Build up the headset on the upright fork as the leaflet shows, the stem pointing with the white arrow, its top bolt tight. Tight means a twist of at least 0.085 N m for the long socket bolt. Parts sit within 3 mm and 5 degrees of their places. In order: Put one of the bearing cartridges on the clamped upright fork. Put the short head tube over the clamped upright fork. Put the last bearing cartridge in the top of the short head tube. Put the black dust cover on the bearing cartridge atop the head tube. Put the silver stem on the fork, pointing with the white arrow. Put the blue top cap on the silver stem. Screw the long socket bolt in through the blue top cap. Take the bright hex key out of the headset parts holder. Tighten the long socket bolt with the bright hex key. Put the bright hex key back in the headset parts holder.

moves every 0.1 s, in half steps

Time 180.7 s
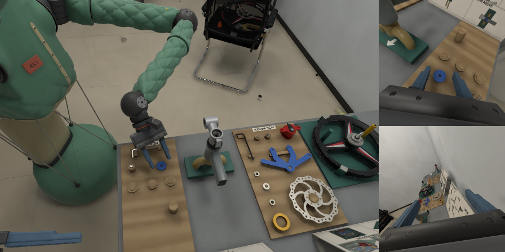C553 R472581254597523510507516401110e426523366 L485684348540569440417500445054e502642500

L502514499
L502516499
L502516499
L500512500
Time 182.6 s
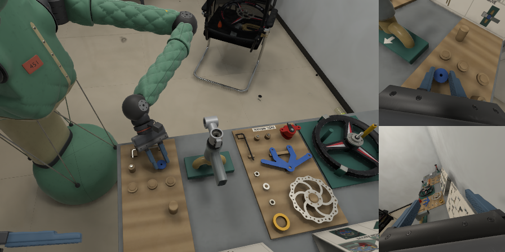C553 R472581254597523510507516401110e426523366 L486686347540569440417500445034e502644500

L499450503e504468498
L499450503
L499460503
L498474501
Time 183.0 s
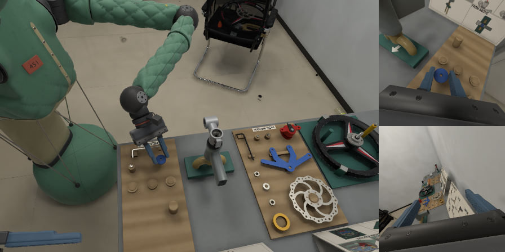C553 R472581254597523510507516401110e426523366 L486678347540570440417500445034e502637500

L498488501
hold
hold
L499490503
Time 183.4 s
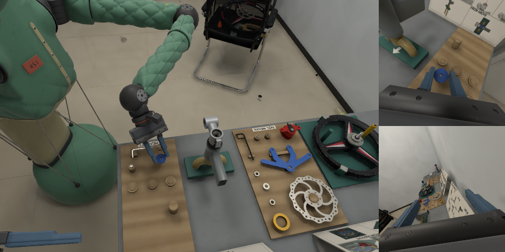C553 R472581254597523510507516401110e426523366 L486676347540570440417500445034e503637500

L499480503
L497462504500502500500
L496448502500504500500e502472504
L501428502500504500500e502456504
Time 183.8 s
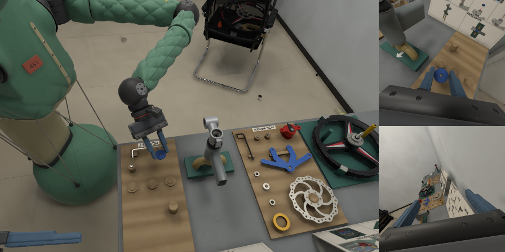C553 R472581254597523510507516401110e426523366 L486669347539570440416500446034e503633500

Re511506495 L505416502500504500500e501452506
Re509508496 L517408503500506500500e501452511
L529410504500506500500e499454516
L546418504498506501500e497462517
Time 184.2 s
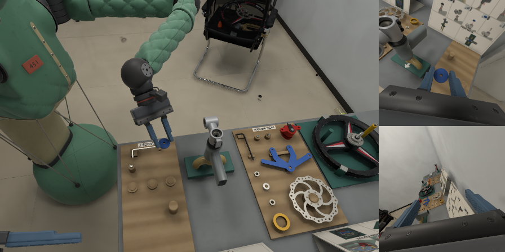C553 R472581254597523510507516401110e426523366 L491650348536570438414500449034e503621502

L563426505498506501500e497472521
L577438507500506500500e497478521
L586444507499504498500e497484517
L593446508499504498500
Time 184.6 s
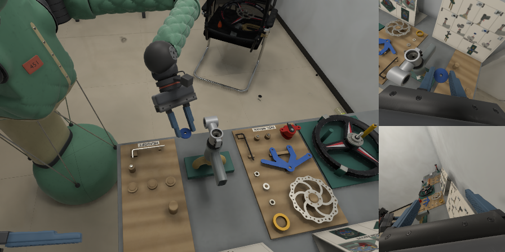C553 R472581254597523510507516401110e425523366 L508637348534570437412500453034e502614507

L591454509499506498500
L580466508
L567480505500504500500
L551496504500504500500
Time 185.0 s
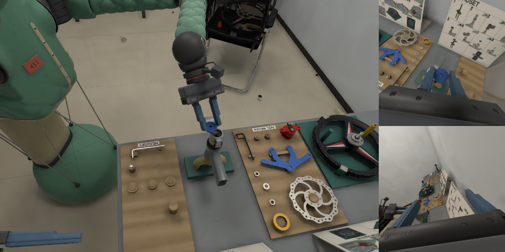C553 R472581254597523510507516401110e425523366 L524632349531570436410500456034e502613509

L538508504
L520516504499502498500
L506520504
L499514503
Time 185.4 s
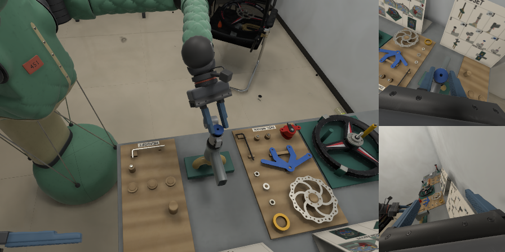C553 R472581254597523510507516401110e425523366 L528636350531570435410500457034e502616509

L498508501e501508497
hold
hold
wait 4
L497498504
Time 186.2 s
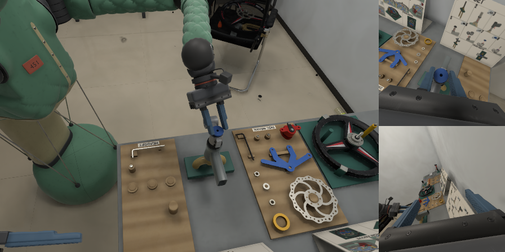C553 R472581254597523510507516401110e425523366 L528637349531569435410500457034e502616509

hold
L499500503
L499502503499500503500
L499506503
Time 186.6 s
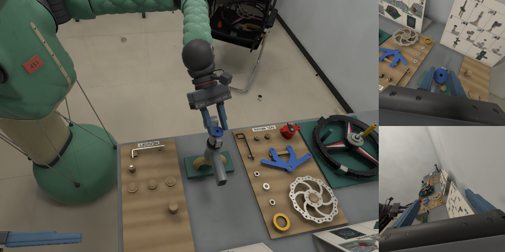C553 R472581254597523510507516401110e425523366 L528638349530570435410499457034e502617510

L499506503
L498504501
L496500502
hold
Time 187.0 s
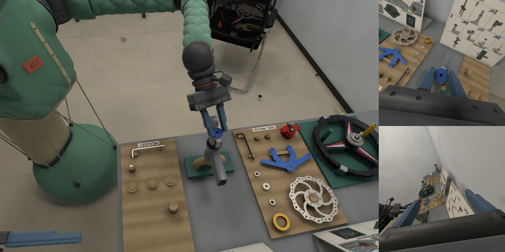C553 R472581254597523510507516401110e425523366 L528639349530570435410499457034e502618510

L497498504
L499498503
hold
hold
L499498503500500500520
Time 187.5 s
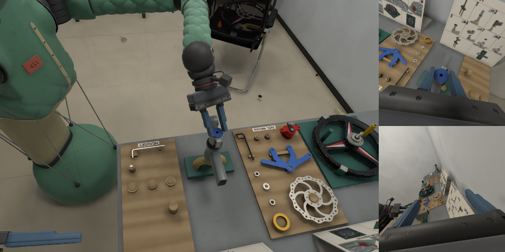C553 R472581254597523510507516401110e425523366 L528639349530570435410499457034e502618510

hold
hold
hold
hold
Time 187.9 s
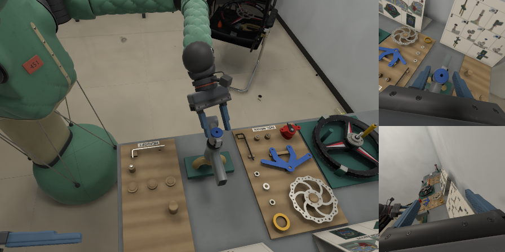C553 R472581254597523510507516401110e425523366 L529639349530570435410499457054e502618510

hold
L495490507
L492484511
L486478516501498502500
L478476519502494504500
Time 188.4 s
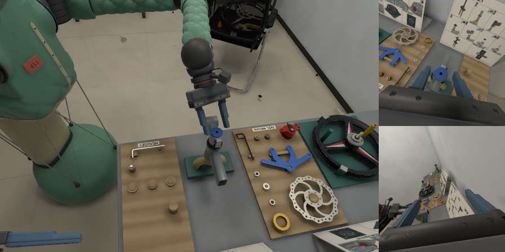C553 R472581254597523510507516401110e425523366 L527637351530570435410499457054e502617511

L465480519504486507500
L452492517508480512495
L436508509511472517500
L425522501512464521491e502480459
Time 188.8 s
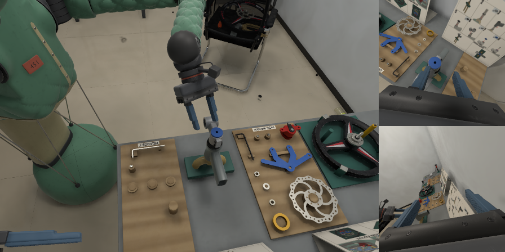C553 R472581254597523510507516401110e425523366 L518636354533576443417494444049e502612510

L414540493513458527500
L410550489516456528496
L406556486517454530500
L406554486517452530497
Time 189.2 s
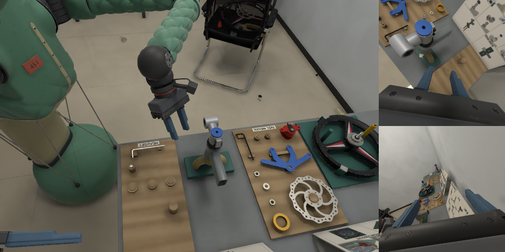C553 R472581254597523510507516401110e425523366 L499646352532587462441487420041e502610496

L406554486517452530500
L403556488517452530496e496520415
L404554487517454530500e494524420
L407554488514454529496
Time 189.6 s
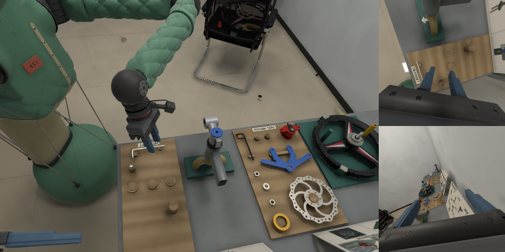C553 R472581254597523510507516401110e425523366 L479658348521596483476488404034e501612478

L416558488513456527500
L426560490514460524500
L440558491511468522500
L457552494508476516500
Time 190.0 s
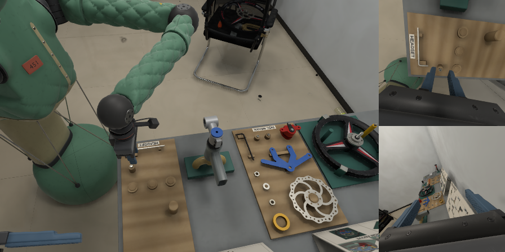C553 R472581254597523510507516401110e425523367 L465670346508600496504495400030e500621466

L472546498506482513500
L485534501504490507500
L495522503502496504500
L499512503
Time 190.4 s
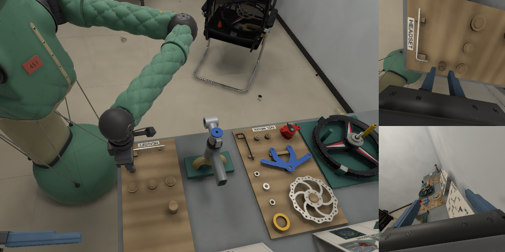C553 R472581254597523510507516401110e425523367 L460680345500600500515500401030e499627464

L499504503
hold
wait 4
L498498501
L499502503
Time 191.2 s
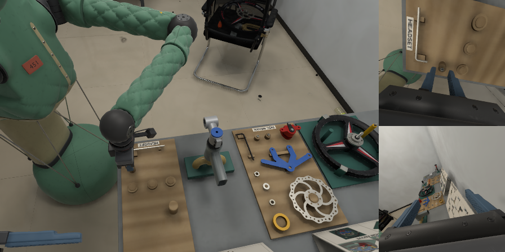C553 R472581254597523510507516401110e425523367 L460681345500600500515500401030e499628464

L501506502
L501510502
L501510502
L499510503
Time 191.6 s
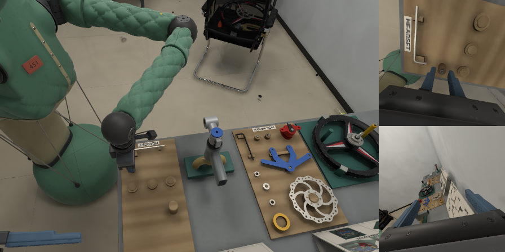C553 R472581254597523510507516401110e425523367 L460683345500600500515500401030e499629464

L501506502
L500504500
hold
hold
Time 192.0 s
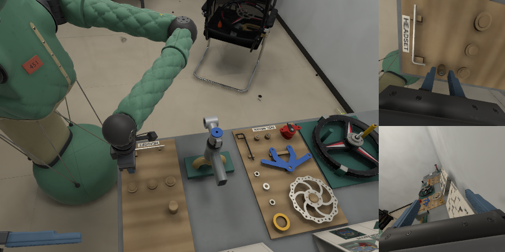C553 R472581254597523510507516401110e425523367 L460685345500600500515500401030e499630464

L499496503498498501470
hold
hold
hold
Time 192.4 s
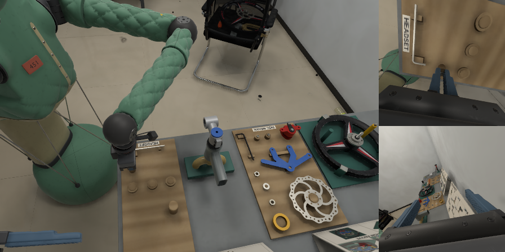C553 R472581254597523510507516401110e425523367 L461685345500600500516500401009e499630464

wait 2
L497488504
L497474504
L498454501
L498438501
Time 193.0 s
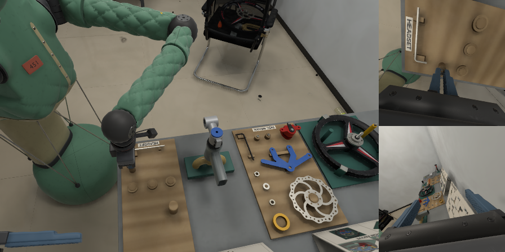C553 R472581254597523510507516401110e425523367 L460680345500600499516499401009e499628464

L499428503
L499432503
L497448504
L497466504
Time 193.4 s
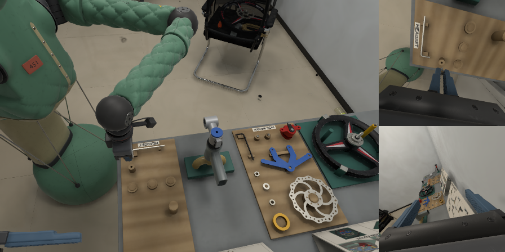C553 R472581254597523510507516402110e425523367 L460668345500600499516499401009e499621464

L499482503
hold
L498498501
hold
hold
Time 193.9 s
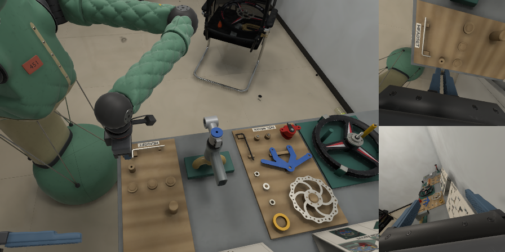C553 R472581254597523510507516401110e425523367 L460665345500600500516500401009e499620464

hold
L504492503500498500500
L512488503500494500500
L525478506499486498500
L537470507499478498500
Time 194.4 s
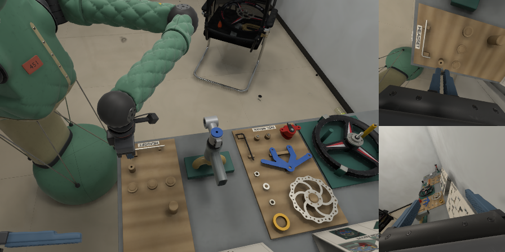C553 R472581254597523510507516401110e425523367 L463663345500600500521500402009e499619465

L551460508500470500500
L564452509500462500500
L574444510500458500500
L581440511500454500500
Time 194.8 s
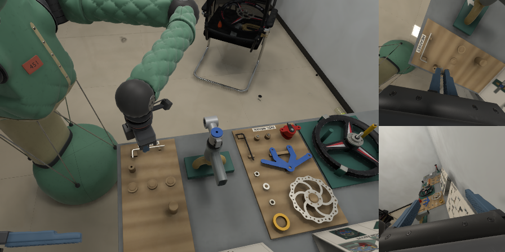C553 R472581254597523510507516401110e425523367 L474656346500600500542500409009e500613469

L581440511500452500500
L585436510499450498500
L585438510499452498500
L581438511500454500500
